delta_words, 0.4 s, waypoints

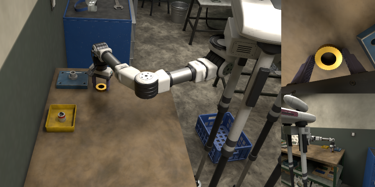R -134 913 1189, 1 100 1, -95 1 31, 65. Base. Camera 930, 5 62 78, 100 -8 0

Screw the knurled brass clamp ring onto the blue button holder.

R up 10 ccw 2 close 17
